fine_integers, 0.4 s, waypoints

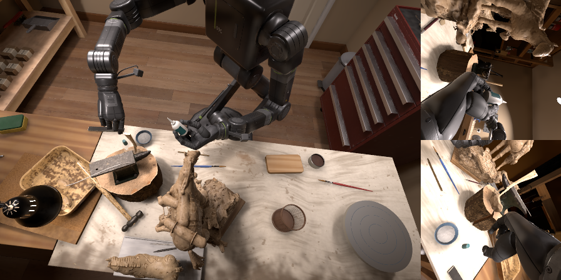R 596 23 137, 26 -3 -96, 29 95 5, 18, tips 15 23 124, 15 70 125, 6 43 74, -10 40 66, -21 39 59. L 452 215 238, 49 -60 63, -86 -24 44, 13, tips 15 -28 124, 16 -66 125, 6 -45 63, -10 -43 56, -22 -42 51. Camera 613 511 785, -34 -33 -88, -77 63 6
59603,2267,13740,4357,28399,158,1832,1492,2329,12401,1546,6993,12479,604,4329,7394,-978,3997,6579,-2142,3881,5943,45194,21482,23767,9770,-1324,15281,1254,1489,-2779,12409,1562,-6594,12496,637,-4473,6282,-996,-4336,5563,-2172,-4177,5103

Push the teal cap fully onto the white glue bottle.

60825,1835,7748,4382,27835,-739,2152,1488,2099,12405,1538,7205,12505,599,4342,7400,-980,4002,6672,-2126,3880,5938,45191,21505,23756,9764,-1326,15283,0,1711,-4480,11904,1800,-5036,12073,635,-4478,6277,-1009,-4367,5538,-2104,-4089,5184
